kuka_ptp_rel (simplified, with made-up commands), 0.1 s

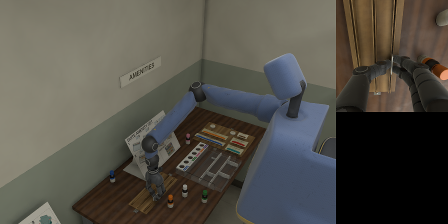R joints 85 14 -112 96 -68 -4 -8, 668 51 28, -7 0 -100, -100 0 7, 0, tips 0 -12 177, 15 9 179, -15 9 178. Torso joints 872. Base. Camera -95 1083 1365, 47 -72 -52, -84 -55 0

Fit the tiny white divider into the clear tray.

PTP_REL {A1 0.72, A2 0.22, A3 0.54, A4 0.80, A5 -0.67, A6 0.47, A7 0.55}
SET_thumb({thumb_x 0.0, thumb_y 1.1, thumb_z -0.1})
